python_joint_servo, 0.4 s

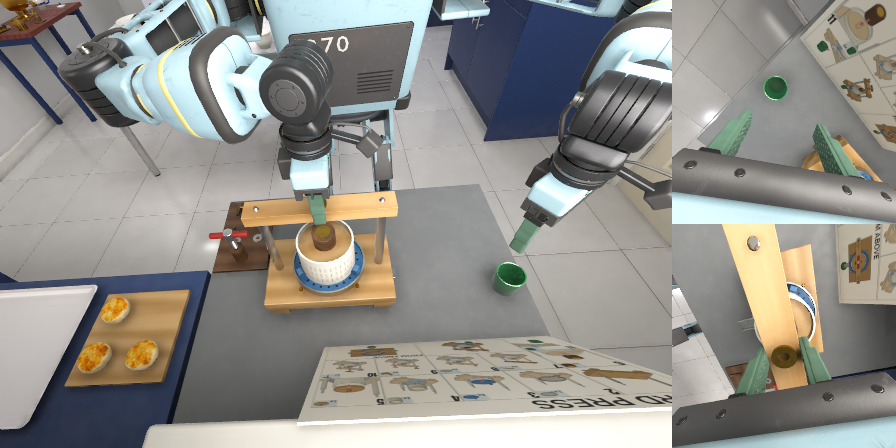R joints 105 27 -81 99 -96 96 -16, 484 -94 968, 0 0 -100, 100 -4 0, 38. L joints 110 42 -95 89 -91 84 -101, 549 249 932, 0 0 -100, 53 -85 0, 78. Torso joints 445. Base. Camera 829 -61 1340, -63 -2 -77, 7 99 -8
right.servo_j([1.825, 0.466, -1.420, 1.735, -1.673, 1.680, -0.277])
right.gripper.move(0.038)
left.servo_j([1.928, 0.731, -1.651, 1.547, -1.585, 1.470, -1.769])
left.gripper.move(0.078)
torso.move(0.445)
base.move(0.000, 0.000, 0.000)

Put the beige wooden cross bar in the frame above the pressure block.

right.servo_j([1.809, 0.467, -1.430, 1.735, -1.690, 1.664, -0.279])
right.gripper.move(0.001)
